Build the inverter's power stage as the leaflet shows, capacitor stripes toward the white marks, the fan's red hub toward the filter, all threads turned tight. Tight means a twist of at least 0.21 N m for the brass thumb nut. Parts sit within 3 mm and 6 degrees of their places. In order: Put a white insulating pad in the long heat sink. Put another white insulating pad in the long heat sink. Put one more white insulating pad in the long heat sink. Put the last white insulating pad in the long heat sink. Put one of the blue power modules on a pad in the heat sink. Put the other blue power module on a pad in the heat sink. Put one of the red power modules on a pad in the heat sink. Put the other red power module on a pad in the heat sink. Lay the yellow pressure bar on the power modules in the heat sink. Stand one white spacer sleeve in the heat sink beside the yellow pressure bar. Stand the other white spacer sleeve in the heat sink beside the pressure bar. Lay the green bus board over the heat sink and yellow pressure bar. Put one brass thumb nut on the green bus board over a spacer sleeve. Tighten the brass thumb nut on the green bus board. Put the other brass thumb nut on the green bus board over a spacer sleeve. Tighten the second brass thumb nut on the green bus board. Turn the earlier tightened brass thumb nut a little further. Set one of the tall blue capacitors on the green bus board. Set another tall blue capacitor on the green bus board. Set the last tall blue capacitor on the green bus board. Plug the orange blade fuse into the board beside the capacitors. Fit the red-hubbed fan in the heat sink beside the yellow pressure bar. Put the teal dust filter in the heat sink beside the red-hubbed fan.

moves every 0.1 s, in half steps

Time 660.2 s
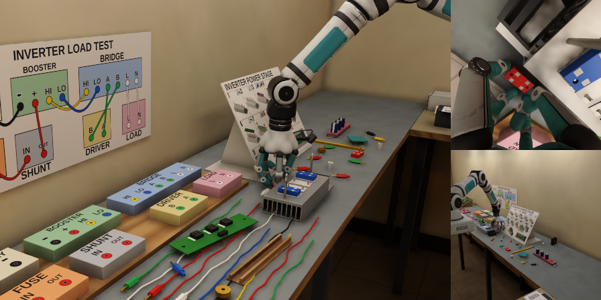C517 R543625587500600500441500420053t500445647i480507593m514520647r486520646l476493647e616491597

hold
R503500501
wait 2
Rt500510499m499497500r502498500
hold
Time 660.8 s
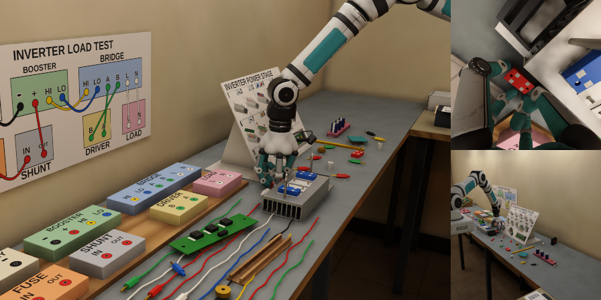C517 R543626587500600500441500420051t500448647i480507593m514520647r486519646l476493647e616491597

Rm498497500r502498500
Rt500503500m498498500r501497500
Rt500504500m498498500
Rt500506499m498498500
Rt500508499m498498500
Rt500509498
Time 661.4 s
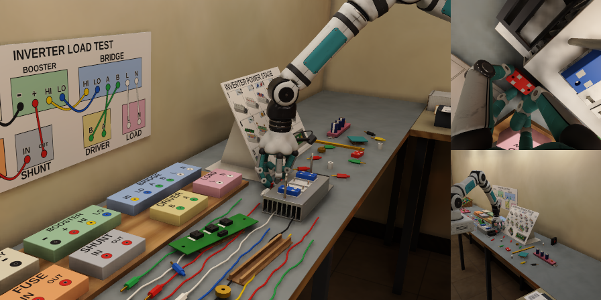C517 R543625587500600500440500420043t500455647i480507593m512517647r487518647l476493647e616491597

Rm499497500
R502500499t500507498
hold
Rt500499500
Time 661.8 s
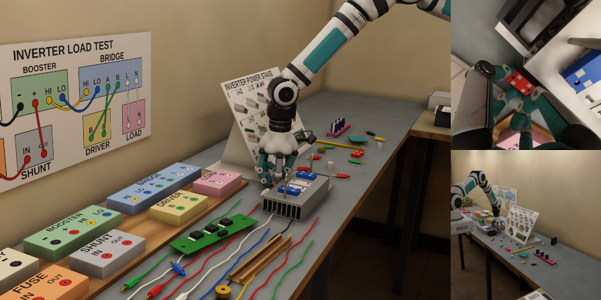C517 R543625587500600500441500420042t500456647i480507593m512517648r487519648l476493647e616491597

R503496501
R504480500t500499499
R504458500500496500500t500502499
R504440499500480500500t500505498
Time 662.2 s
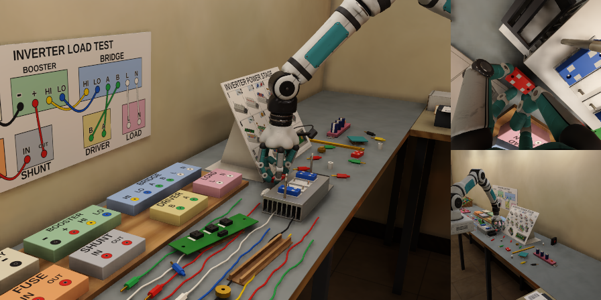C517 R544620587500600500443500418043t500453646i480507593m512516648r487517647l476493647e617488597

R507434495500464500500t500508498m499498500
R512444487498450501500
R516458476498442501500
R518474469500438500500t500500501
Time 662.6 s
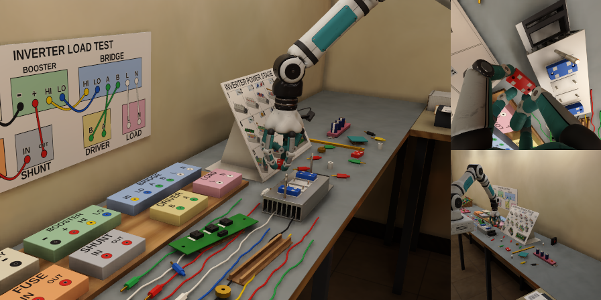C517 R546609583500600499478499402043t500455646i480507593m512517649r487519648l476493647e622480596

R519482467500438500500t500500502
R519490467500440500500t500502502
R516490464500440500500t500504500
R513490463500438500500t500507499
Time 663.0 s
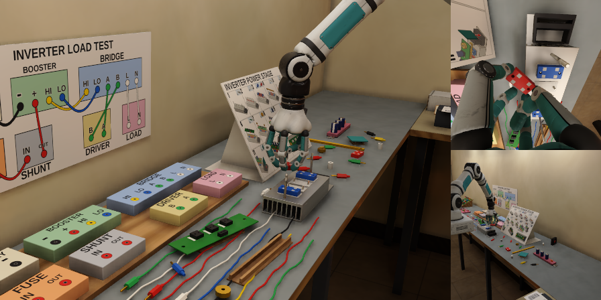C517 R549607575500600500524500403042t500454648i480507593m512516649r487518647l476493647e624478592

R513490463498438501500t500505498
R518490463497440499500
R522492463499440498500
R533500468500440500500
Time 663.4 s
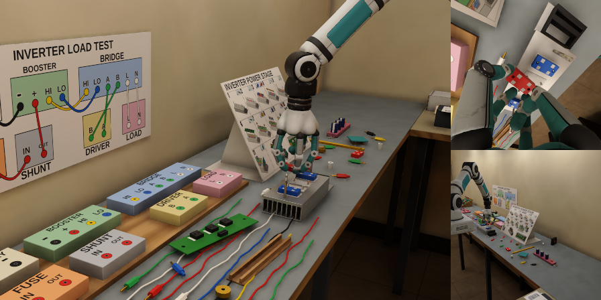C517 R553606567501600499565499424042t500455647i480507593m512516649r487518647l476493647e626476588

R541508478498444501500
R538514487498462501500
R526516496500482500500
R515510500500494500500
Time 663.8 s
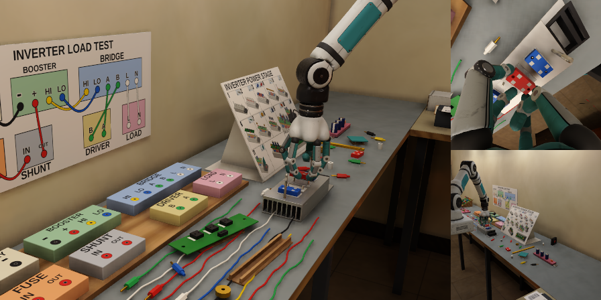C517 R560610564501600499581498441042t500455647i480507593m512516649r487518647l476493647e628474586

R507502502
hold
hold
R503498501502500499500
R504498499507500495500
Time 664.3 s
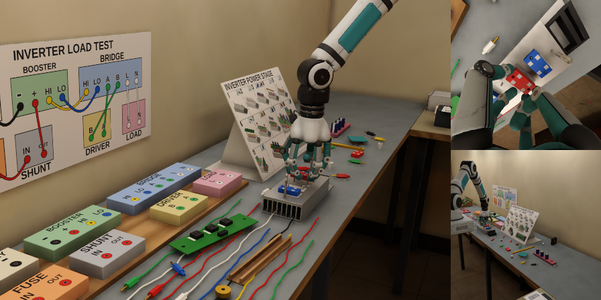C517 R560610564501600499581499442042t500455647i480507593m512516649r487518647l476493647e628474586

R504500499510502492500
R504500499
R502502499
R503504501
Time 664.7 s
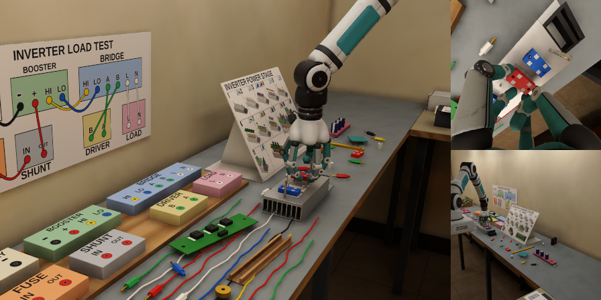C517 R560610564505600504581498441042t500455647i480507593m512516649r487518647l476493647e627477585

R503506501
R503506501
R503506501
R503506501
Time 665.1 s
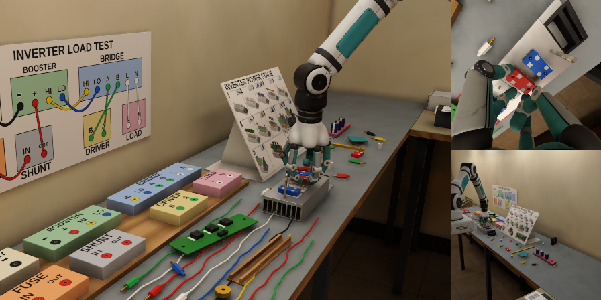C517 R560612564505600504581498441042t500455647i480507593m512516649r487518647l476493647e626478585

R503504501
R503502501
hold
hold
Rt500491500m502502500r498502500l499499500
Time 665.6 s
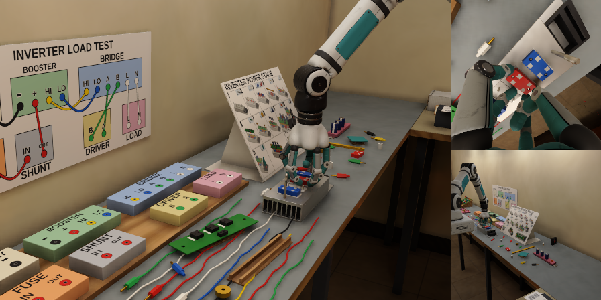C517 R560613564505600504581498441043t500454647i480507593m512516649r487518647l476493647e626478584

hold
Rt500490500m502502500r498502500
Rt500496500m502503500r499503500l499500500
Rt500500499r499503500
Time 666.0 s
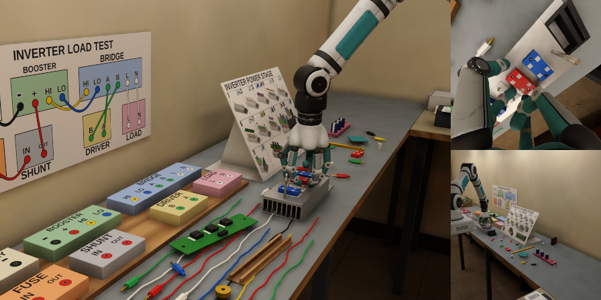C517 R560613564505600504581498441054t500444647i480507593m514519649r485521647l475492647e626478584

Rt500502500m501503500r499503500
Rt500502500m502503500r498502500
Rr499501499
Rm502502500
Rm502502500
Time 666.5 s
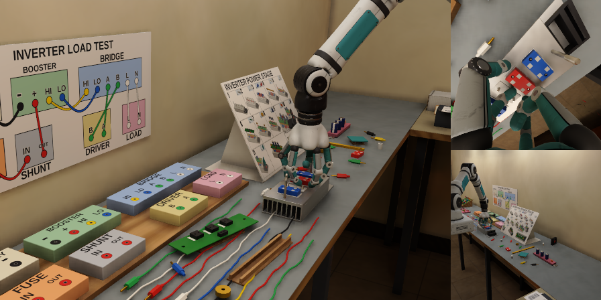C517 R560613564505600504581498441057t500446647i480507593m516522649r484523646l475492647e626478584

Rm502502500
Rm502502500
R503494501m500500498
R505478502500502500500
R511456506500504500500m499499498
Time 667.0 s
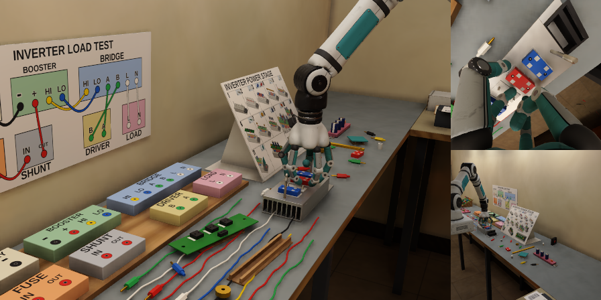C517 R560612564505600504580498440058t500446647i480507593m517523648r484523646l475492647e627477585

R523438521501512502500
R536430537501520502500
R544434558500528500500
R548444573500532500500
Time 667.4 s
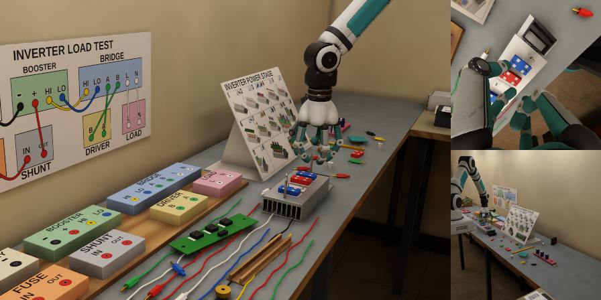C517 R566600570504600503573499432057t500446647i480507593m517523647r484523646l475492647e635465590

R547460582500534500500
R547474587500534500500
R545486588500534500500
R544492586501536502500
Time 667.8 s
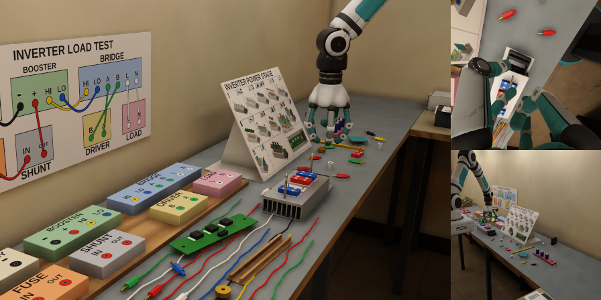C517 R576592590504600501551499414057t500446647i480507593m517523647r484523646l475492647e644456600

R545494581501536502500
R544492579501536502500
R545492577501536502500
R546492574500534500500
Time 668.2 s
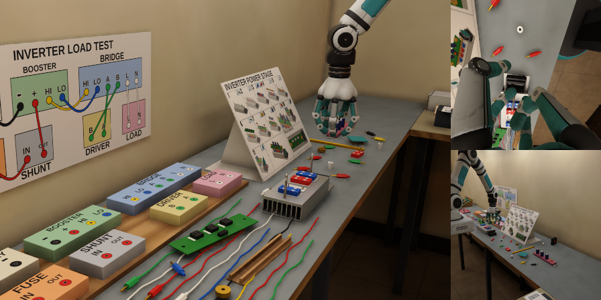C517 R585591608503600500525499403057t500446647i480507593m517523647r484523646l475492647e650451608

R550494573500534500500
R552496572501536502500
R551506570503536501500
R549516571503536501500
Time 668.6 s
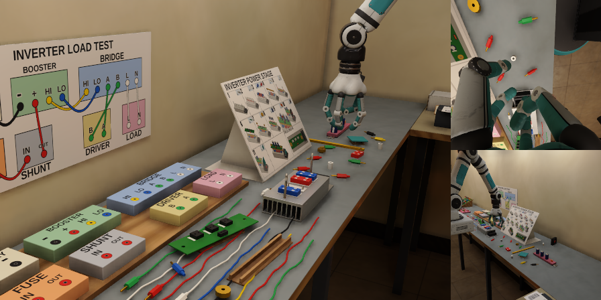C517 R596591623502600499499499400057t500446647i480507593m517523647r484523646l475492647e656448614

R547526572503536501500
R546534572501536502500
R546544572501534502500
R544550575503534501500
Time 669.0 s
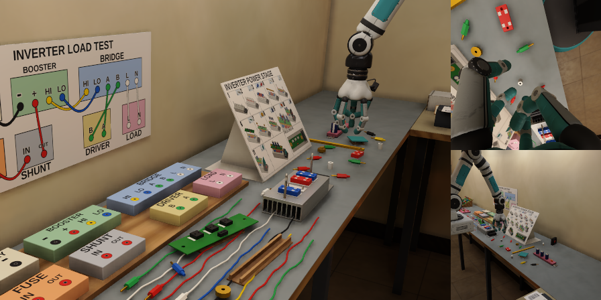C517 R605599639501600499472499404057t500446647i480507593m517523647r484523646l475492647e655449622

R543556576502534499500
R540558575503532501500
R538558569503528501500
R535554562503524501500
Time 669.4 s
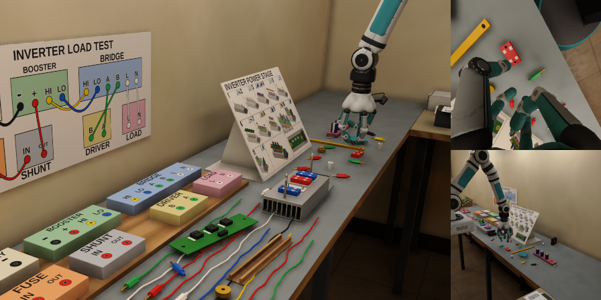C517 R612610653500600500452500412057t500446647i480507593m517523647r484523646l475492647e650456634

R525542548503518501500
R517528532500512500500
R508514516500506500500
hold
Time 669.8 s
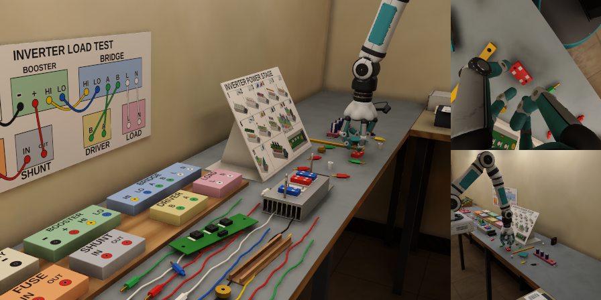C517 R617619663500600500442500419057t500446647i480507593m517523647r484523646l475492647e648461642

hold
hold
hold
Rt500498500i501500511m498497500r502497500l488496500
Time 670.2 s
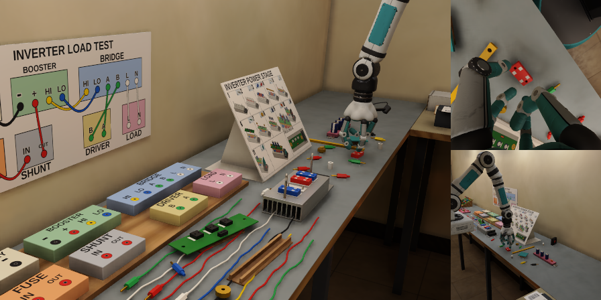C517 R617619663500600500442500419057t500446647i480507594m517523647r484523646l474492647e647461642

Ri506498516l484495502
Ri509497519l476492504
Ri511496519m499499500l476492503
R503498501i513496518l476492501
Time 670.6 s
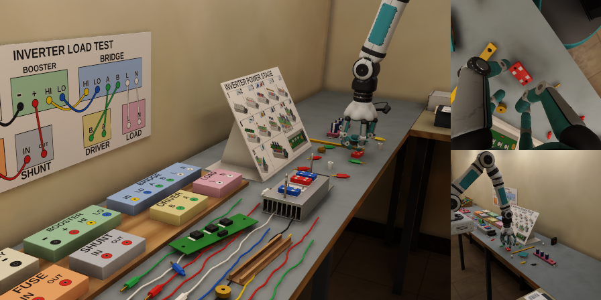C517 R617619663500600500442500419054t500445647i489503617m515520647r485520646l447483650e647461642

Ri515495517l475492498
Ri516495516l475492496
Ri518494514l476492494
Ri519494513l476492491
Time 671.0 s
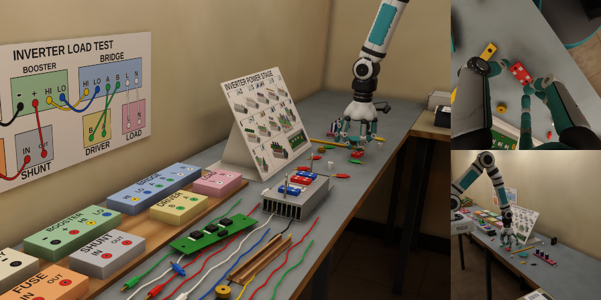C517 R617619663500600500442500419054t500445647i509497637m515520647r486520646l417473646e648461642

Ri521493511l477492489
Ri522493509l478493487
Ri523493507l483494488
Ri508498501l495499497
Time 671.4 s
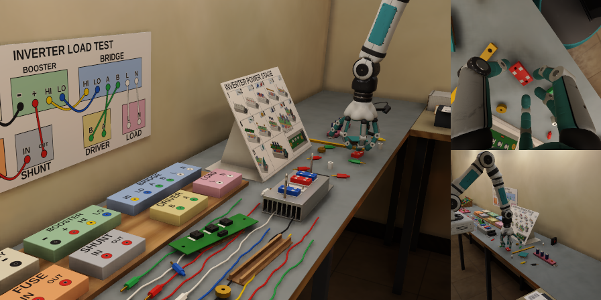C517 R617619663500600500442500419054t500444647i535489648m515520647r486520646l392465632e648461642

Ri515495500l495498496
Ri524492502l496499497
Ri524492502
Ri524492499
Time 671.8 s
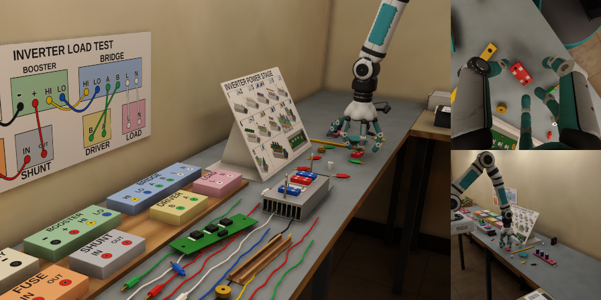C517 R617619663500600500442500419054t500444647i558481650m515520647r486520646l389464629e648461642

Ri524492496
Ri524492495
Ri524492492
Ri523492490
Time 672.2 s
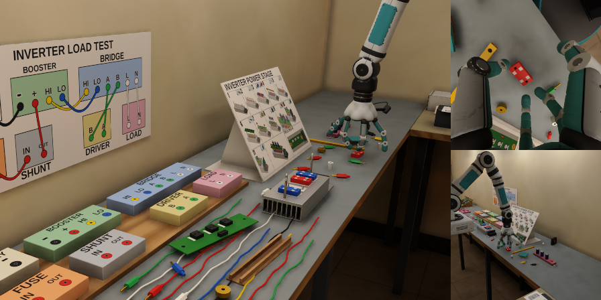C517 R617619663500600500442500419054t500444647i584473645m515520647r486520646l388464629e648461642

Ri522493489
Ri516495491
Ri512496492
Ri508497494
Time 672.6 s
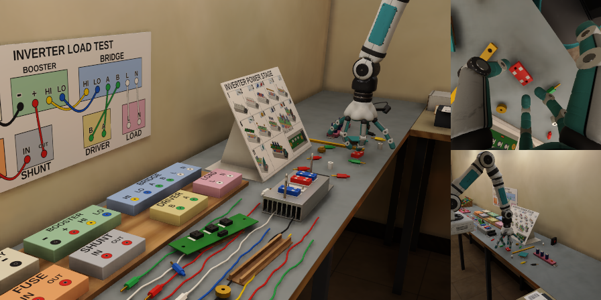C517 R617619663500600500442500419054t500444647i608465632m515520647r486520646l388464629e648461642

R502502499i503499497
R502514499i502499498
R502528499
R502530499i502500499
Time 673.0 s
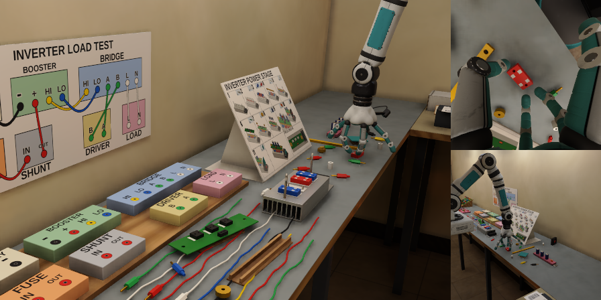C517 R617623663500600500442500419054t500444647i609464631m515520647r486520646l388464629e645463643

R500524500i502500499
R502512499i502500499
Ri501499499
hold
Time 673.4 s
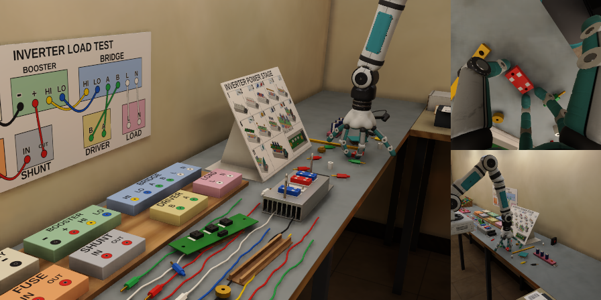C517 R617625662500600500442500419054t500444647i611464630m515520647r486520646l388464629e643466644

R503500501
Rt500509500m498498500r502498500
hold
Rt500508500m498498500r502498500
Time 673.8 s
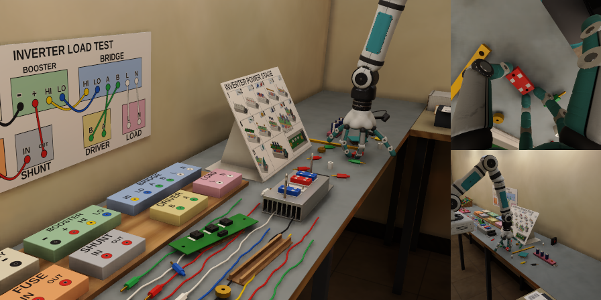C517 R617626663500600500442500419047t500451647i611464630m513519647r487519646l388464629e643466644

R502498499m498498500r501497500
Rm498497500r501497500
Rt500503499r501497500
Rt500505499m499497500
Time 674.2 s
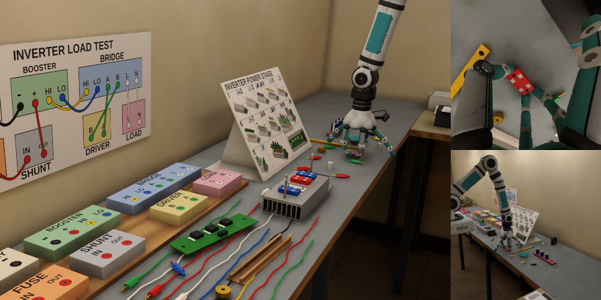C517 R617625662500600500442500419043t500454647i611464630m512517647r487517647l388464629e643466644

Rt500506498m499497500r502498500
Rt500507498
Rt500508498m500497500r502498500
Rm500496500
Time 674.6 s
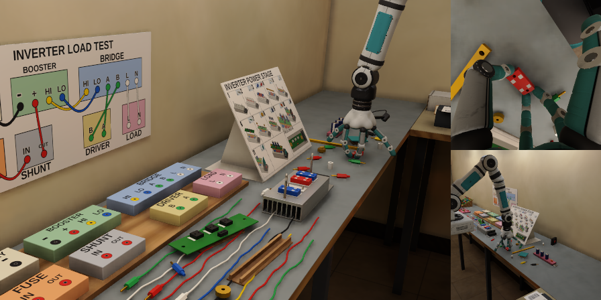C517 R617625663500600500442500419042t500455646i611463630m512517648r488518648l388464629e643466644

Rt500508499r501497500
hold
R502498499
R499480496500496500500
R494460490501492502500
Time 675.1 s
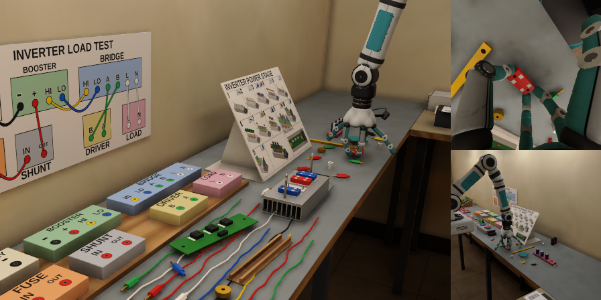C517 R616623662500600500443500418042t500456647i611463630m513518650r488518649l388464629e644465643

R485440472501486502500
R477434451500480500500
R468444429500472500500
R464462413500468500500
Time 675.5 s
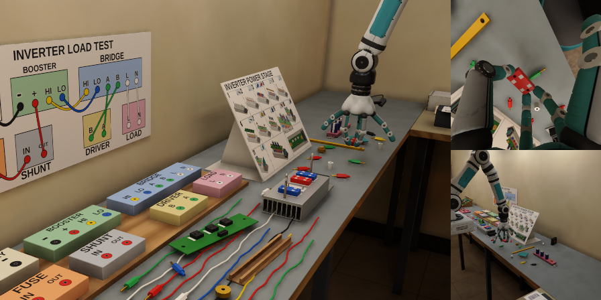C517 R611610650500600501458500409042t500456647i611463630m513518650r488518649l388464629e649456632

R463480407498466501500
R463492407498464501500
R467500410497464499500
R468502414498464501500
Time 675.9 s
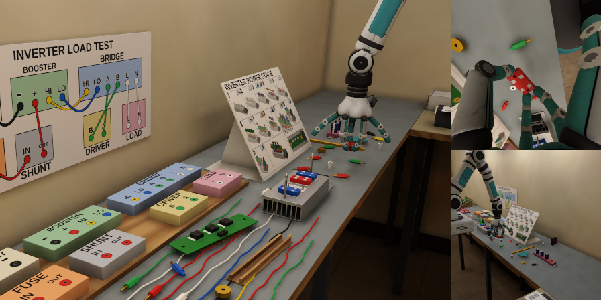C517 R604609632500600500480500402042t500456647i611463630m513518650r488518649l388464629e646455621

R469502415498464501500
R468502418498464501500
R465498421498464501500
R464492424498464501500
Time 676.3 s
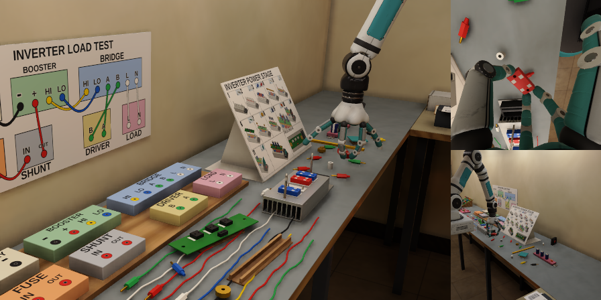C517 R595609612500600500511500401042t500456647i611463630m513518650r488518649l388464629e643456611

R461482429498464501500
R459474434498464501500
R457464440498466501500
R454458443497466499500
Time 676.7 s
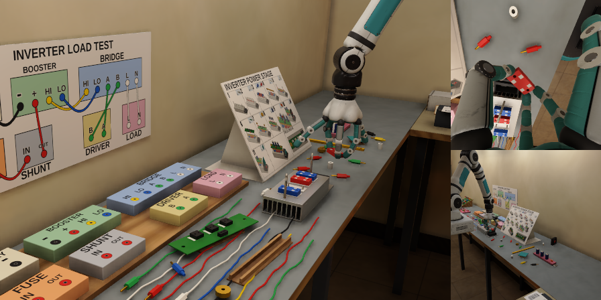C517 R587605599500600500534500406042t500456647i611463630m513518650r488518649l388464629e642456603

R451454446497464499500
R449454447498464501500
R448458443500464500500
R444468438500464500500
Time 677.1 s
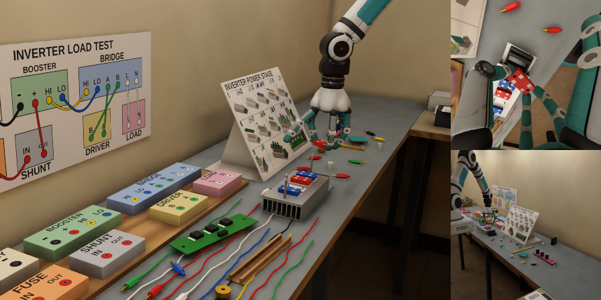C517 R574595585501600499561499421042t500456647i611463630m513518650r488518649l388464629e642457598

R441486431498464501500
R442504424498464501500
R450526421498466501500
R457542422498468501500
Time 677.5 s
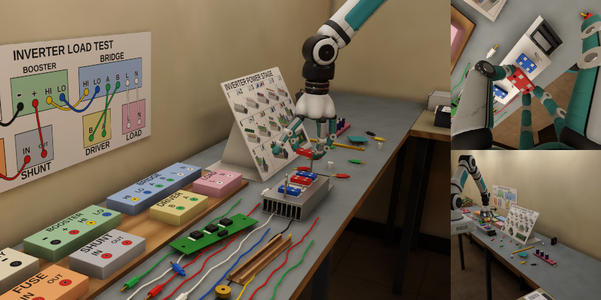C517 R562598568502600499580498440042t500456647i611463630m513518650r488518649l388464629e635465591

R466552430500472500500
R472554440500476500500
R483546457498484501500
R492532473499492503500
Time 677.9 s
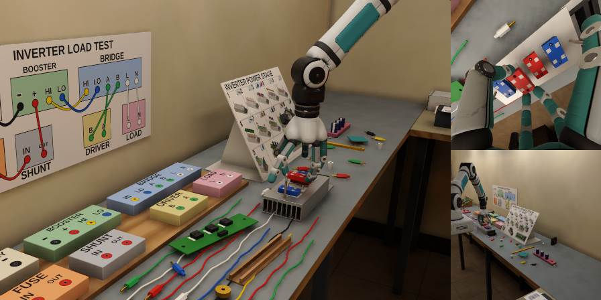C517 R556609556503600499588497453042t500456647i611463630m513518650r488518649l388464629e627477583

R497516488499496503500
hold
hold
hold
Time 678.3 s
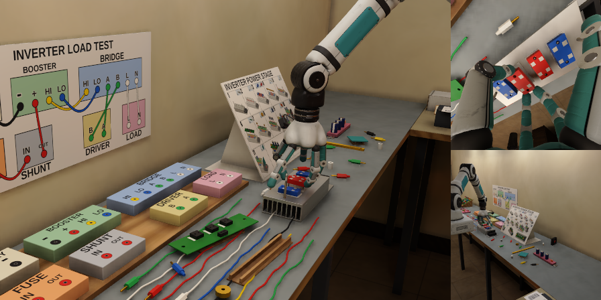C517 R556610555502600499589498454042t500456647i611463630m513518650r488518649l388464629e626479582

hold
R501496502499502496500
R501496504498502494500
R501498504
